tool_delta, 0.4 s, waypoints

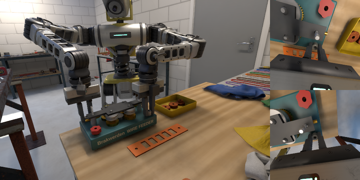R -189 266 492, 0 100 0, -84 0 -54, 19. L 40 266 521, 0 100 0, 84 0 54, 19. Base. Camera 327, -1 32 95, 100 5 0

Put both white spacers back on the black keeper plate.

R501500446500500500482 L504499452500500500482 B500500500
